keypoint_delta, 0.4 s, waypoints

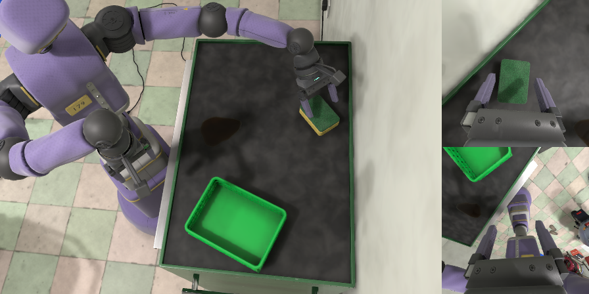R -264 751 293, 0 100 0, -78 0 -62, 68. L 153 919 504, 32 79 -52, -85 0 -52, 68. Camera 1950, -10 91 40, 99 11 0

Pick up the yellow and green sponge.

R500500500500500500500501500 L498508500503500499502499500
